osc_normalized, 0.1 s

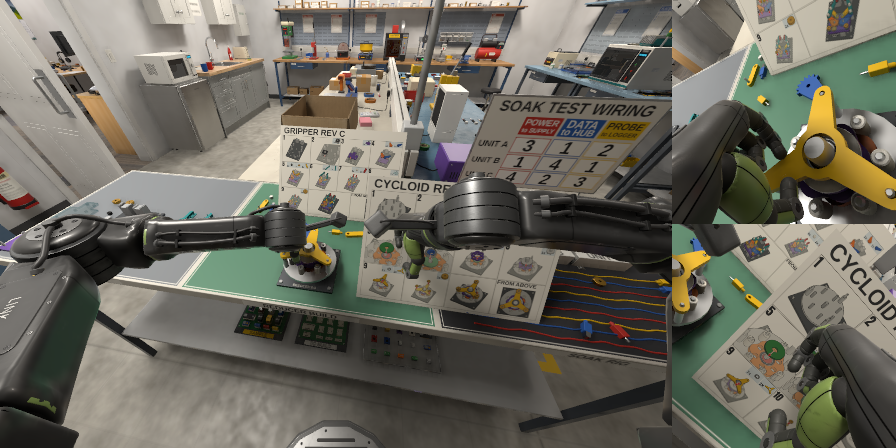R 394 -131 1053, -1 0 -100, 100 5 -1, 26, tips 17 19 106, 16 75 108, 6 44 75, -10 40 66, -21 39 60. L 494 109 961, 8 2 -100, -94 -34 -8, 11, tips 16 -27 109, 18 -61 111, 6 -45 63, -10 -43 56, -22 -42 51. Base. Head 0 41. Camera 107 0 1398, 75 0 -66, 0 -100 0

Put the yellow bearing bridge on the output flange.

[0.000, 0.000, 0.000, 0.000, 0.000, 0.000, 0.47, 0.000, 0.000, 0.000, 0.000, 0.000, 0.000, 0.000, 0.000, 0.000, 0.000, 0.000, 0.000, 0.000, 0.000, 0.000, 0.000, -0.002, -0.009, 0.000, 0.000, 0.000, 1.00, 0.000, 0.000, 0.000, 0.000, 0.000, 0.000, 0.000, 0.000, 0.000, 0.000, 0.000, 0.000, 0.000, 0.000, 0.000, 0.000, 0.000, 0.000, 0.000, 0.000]
